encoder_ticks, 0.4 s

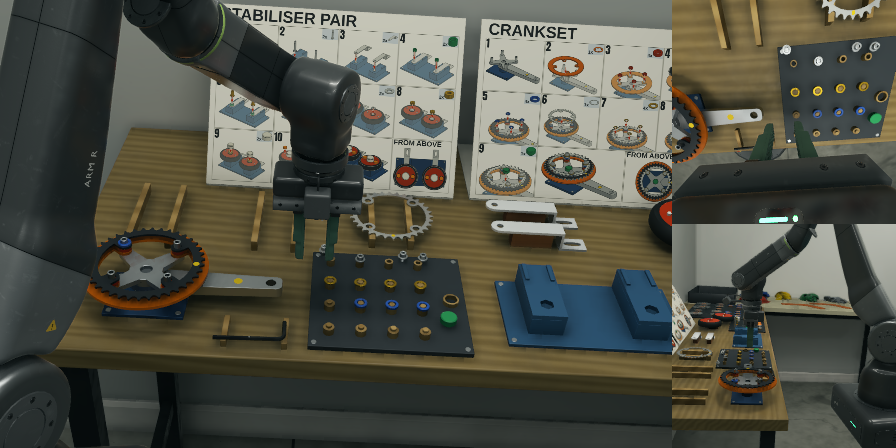R joints 35 37 90 0 53 -29, 414 -325 94, 0 1 -100, -11 -99 -1, 28. Torso joints 478. Base. Camera -441 -231 737, 81 -11 -57, -10 -99 5
2444,2467,3073,2052,2653,1722,28,478,0,0,2048

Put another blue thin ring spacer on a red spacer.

2521,2543,3022,2047,2626,1648,28,478,0,0,2048
